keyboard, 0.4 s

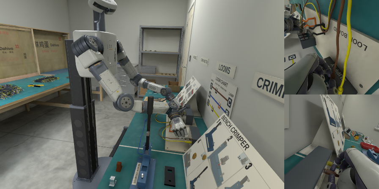R 272 491 716, 40 84 -38, -16 -34 -93, 0, tips 16 35 106, 19 56 108, 7 45 63, -11 44 55, -22 42 50. L 336 485 1042, 81 58 1, 16 -24 96, 1, tips 18 -35 105, 18 -57 108, 7 -45 62, -10 -43 56, -22 -42 51. Base. Camera 1333, 1 31 95, 100 -4 0

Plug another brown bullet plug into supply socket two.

R> d1 r5 s1 thumb 1 1 1 L> d1 r5 s2 x1 B 0 0 0.1
